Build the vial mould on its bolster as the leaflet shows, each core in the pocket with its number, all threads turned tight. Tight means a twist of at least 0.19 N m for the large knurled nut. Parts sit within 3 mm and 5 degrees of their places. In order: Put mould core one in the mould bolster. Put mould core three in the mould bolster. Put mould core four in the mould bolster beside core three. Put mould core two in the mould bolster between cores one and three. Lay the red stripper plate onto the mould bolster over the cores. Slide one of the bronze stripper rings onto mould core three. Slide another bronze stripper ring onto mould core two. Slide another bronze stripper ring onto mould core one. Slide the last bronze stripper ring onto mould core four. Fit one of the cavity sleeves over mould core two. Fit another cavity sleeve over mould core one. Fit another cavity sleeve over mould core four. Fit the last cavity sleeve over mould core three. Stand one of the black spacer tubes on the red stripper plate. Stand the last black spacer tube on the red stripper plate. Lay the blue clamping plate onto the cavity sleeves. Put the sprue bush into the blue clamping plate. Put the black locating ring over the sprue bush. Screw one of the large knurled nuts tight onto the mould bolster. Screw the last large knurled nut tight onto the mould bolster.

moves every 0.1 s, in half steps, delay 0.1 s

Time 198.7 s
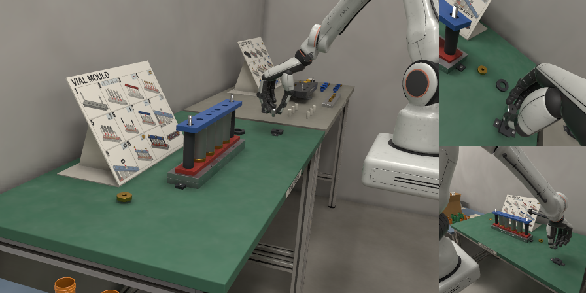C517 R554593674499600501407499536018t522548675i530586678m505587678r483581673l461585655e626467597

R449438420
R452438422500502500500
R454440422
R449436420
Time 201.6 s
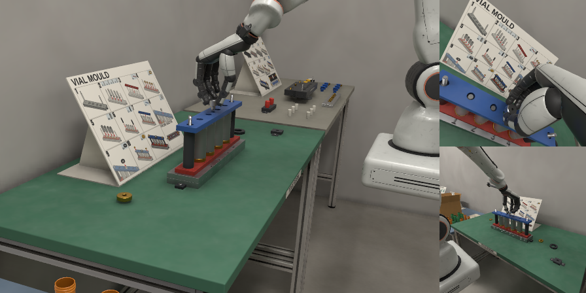C517 R500571590499600500409499542018t522547676i530586678m506587678r483581673l461585655e624461567

hold
R504500499502500502500
R504504499505500503500
R504506499505500503500
R504508499
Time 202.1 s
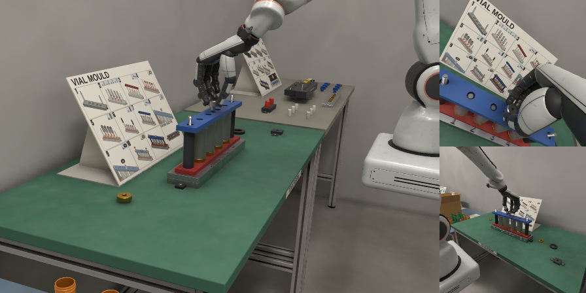C517 R500572590498600503409497542018t522547676i530586678m506587678r483581673l461585655e624461567

R504510499
R502510500
R502510502
R502510502
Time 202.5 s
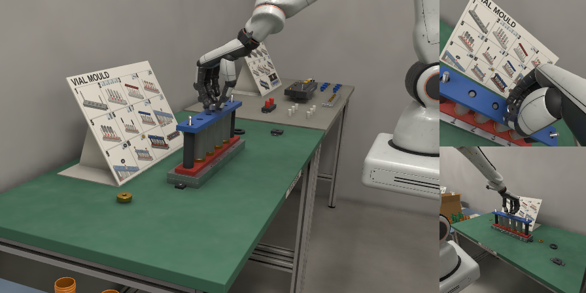C517 R500574590498600503409496542018t522547676i530586678m506587678r483581673l461585655e624461567

R502508502
R502504502
R502504502
hold
hold
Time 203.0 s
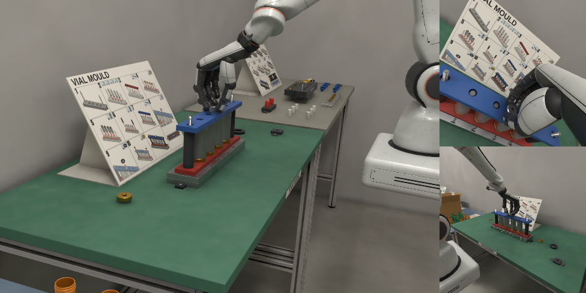C517 R500576590498600503409497542018t522547676i530586678m506587678r483581673l461585655e623461567

R502498502
hold
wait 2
R502500500t502513496i499491497m500494497
R502502500t501504499i500497499m500498499
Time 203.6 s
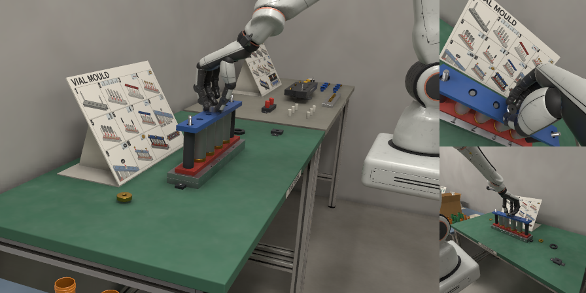C517 R500575590498600503409497542018t522547676i530586678m506587678r483581673l461585655e623461567

R502504502t500499500i500501500m500501500r500501500l500501500
Rt500499500i500501500m500501500r500502500l500502500
Rt500498500i500501500m500502500r500503500l500503500
Rt500497500i500502500m500502500r500503500l500503500
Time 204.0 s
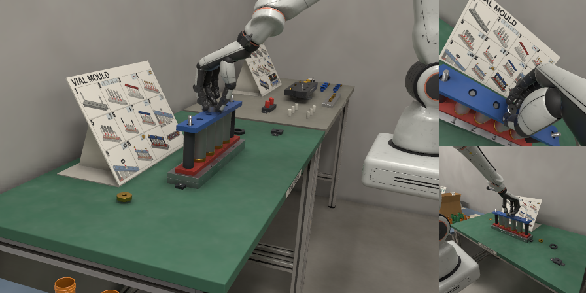C517 R500576590498600503409497542021t522546676i530588678m505589678r483582673l461586655e623461567

Rt500493501i500506500m500505500r500507500l500507500
Rt500484501i500514500m501511500r500512500l500516500
Rt500476501i499520499m500514500r500519500l499519500
Rt500471500i499521499m500516500r500514500l500519500
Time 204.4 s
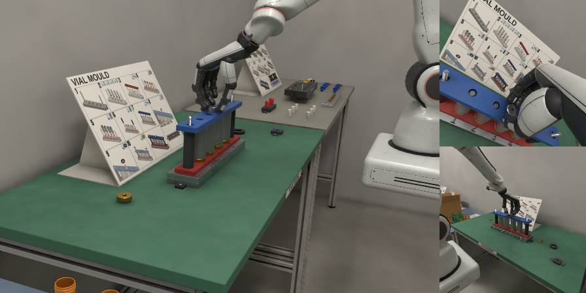C517 R500576590498600503409496542033t522542675i530595678m506596678r483591673l461596655e623461567

Rt500485500i500513500m500515500r500515500l501515500
Rt500496501i500504501m500510500r500511500l501508500
Rt500502501m500504500r500508500
hold
